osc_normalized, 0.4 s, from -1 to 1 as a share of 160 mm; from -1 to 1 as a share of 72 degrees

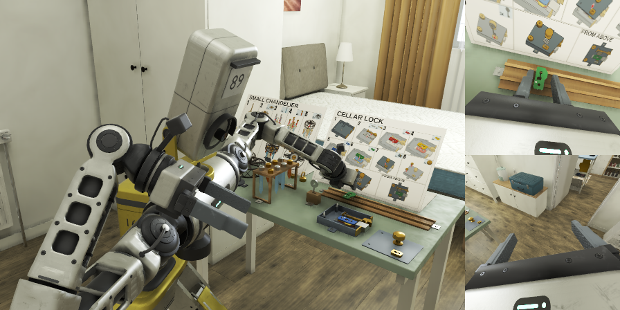R 252 -294 371, 90 13 -42, 24 -95 22, 110. L 373 577 64, 30 70 -65, 92 -39 0, 35. Base. Camera 409 -784 652, -31 89 -34, 95 33 0

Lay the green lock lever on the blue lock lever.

[0.000, 0.000, 0.000, 0.000, 0.000, 0.000, -1.00, -0.003, 0.003, -0.048, -0.001, -0.003, 0.004, 0.36, 0.000, 0.000, 0.000]
